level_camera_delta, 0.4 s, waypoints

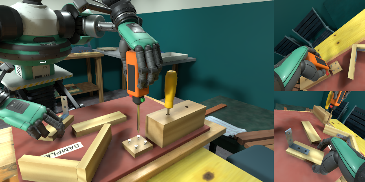R -254 282 446, 13 93 35, 98 -8 -16, 58, tips 15 10 124, 24 83 126, 7 83 125, -10 40 66, -22 39 59. L -4 119 418, 0 100 1, -60 -1 80, 35, tips 16 -25 124, 20 -76 125, 4 -74 126, -13 -73 121, -28 -71 109. Base. Camera 312, 0 33 94, 100 0 0

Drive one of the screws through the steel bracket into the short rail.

R500500500500500500499t500500501i500500500m500500500r500500500l500500500 L501502501500505500485t500458481i500521495m501518494r500507498l500500500 B500500500
